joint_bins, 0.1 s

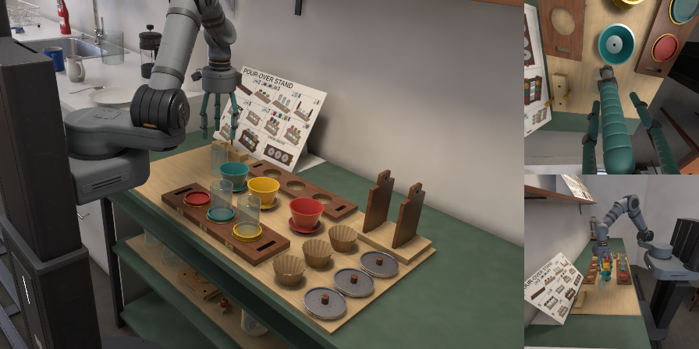R joints 54 -85 32 99 -15 59 50, 474 74 953, -1 0 -100, -56 -83 1, 80. Torso joints 769. Base. Camera -358 -974 1500, 62 63 -46, 73 -68 5

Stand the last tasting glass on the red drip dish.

123 131 134 123 128 127 130 159 128 128 128 128
